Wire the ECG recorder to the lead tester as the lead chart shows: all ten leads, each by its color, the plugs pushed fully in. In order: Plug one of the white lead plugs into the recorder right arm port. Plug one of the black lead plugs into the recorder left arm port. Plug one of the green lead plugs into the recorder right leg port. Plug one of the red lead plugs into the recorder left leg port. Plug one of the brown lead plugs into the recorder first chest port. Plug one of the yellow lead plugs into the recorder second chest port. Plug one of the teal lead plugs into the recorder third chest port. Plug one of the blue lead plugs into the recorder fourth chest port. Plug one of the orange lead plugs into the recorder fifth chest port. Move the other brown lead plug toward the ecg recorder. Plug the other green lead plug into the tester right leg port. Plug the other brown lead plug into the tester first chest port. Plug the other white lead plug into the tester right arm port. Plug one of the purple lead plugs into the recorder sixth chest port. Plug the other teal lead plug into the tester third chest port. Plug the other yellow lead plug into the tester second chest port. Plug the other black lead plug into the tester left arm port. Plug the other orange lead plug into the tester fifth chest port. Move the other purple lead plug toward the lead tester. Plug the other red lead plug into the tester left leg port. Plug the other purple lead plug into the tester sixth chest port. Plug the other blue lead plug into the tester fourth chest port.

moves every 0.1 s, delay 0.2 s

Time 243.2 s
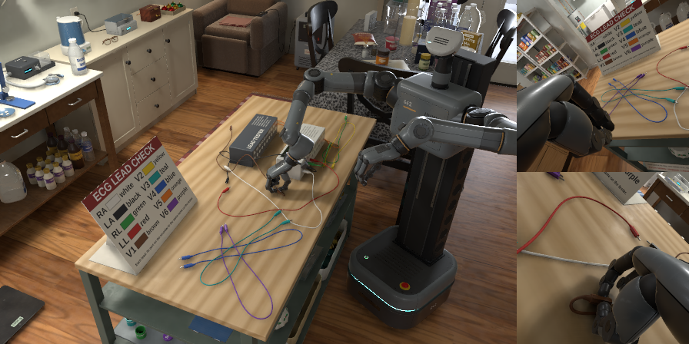C534 R520778623504599490400504496000t517534607i525554608m506545564r486543556e561697711 L582703543480598498597520510000t515458622i524448625m506448625r487448621e705673539

hold
R500500501
hold
hold
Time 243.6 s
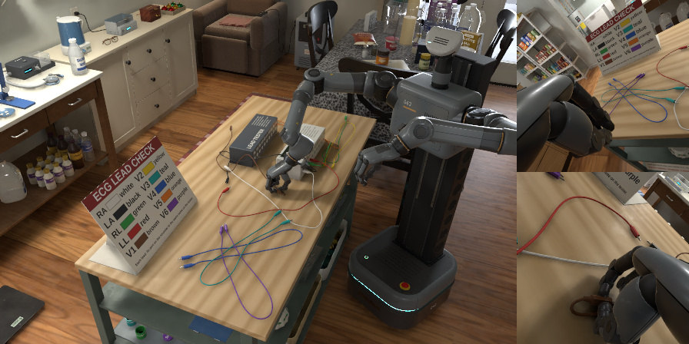C534 R520778623504599490400504496000t516535607i525554608m506545564r486543556e561697711 L582703543480598498597520510000t515458622i524448625m506448625r487448621e705673539

hold
hold
hold
hold
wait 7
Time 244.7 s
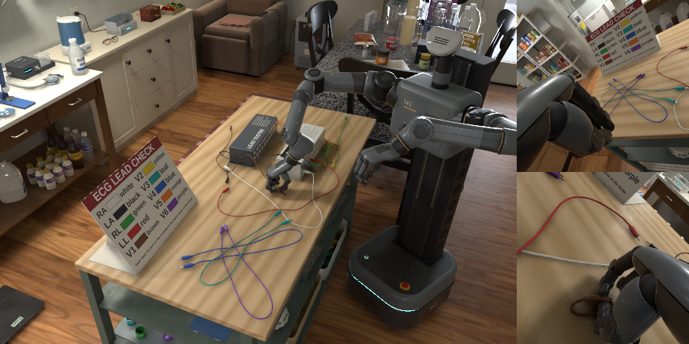C534 R520778623504599490400504496000t516535607i525554608m506545564r486543556e561697711 L582703543480598498597520510000t515458622i524448625m506448625r487448621e705673539

hold
hold
hold
hold
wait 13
